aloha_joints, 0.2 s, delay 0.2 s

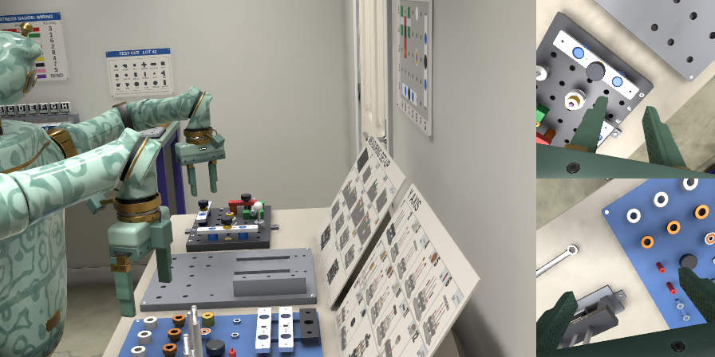R joints 124 53 -100 114 144 -113 107, 448 -239 167, -1 0 -100, 17 99 0, 110. L joints 116 83 -92 122 143 -125 -155, 387 392 140, 1 0 -100, -85 -53 -1, 39. Torso joints 271. Base. Camera 785 -1147 599, -15 95 -27, 99 14 -6
[2.028, 1.450, -1.604, 2.122, 2.488, -2.186, -2.705, 0.36, 2.171, 0.924, -1.750, 1.983, 2.518, -1.976, 1.866, 1.00, 0.271, 0.000, 0.000, 0.000]

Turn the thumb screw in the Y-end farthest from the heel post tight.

[2.083, 1.554, -1.553, 2.318, 2.658, -2.300, -2.522, 0.36, 2.171, 0.923, -1.750, 1.983, 2.517, -1.976, 1.866, 1.00, 0.271, 0.000, 0.000, 0.000]
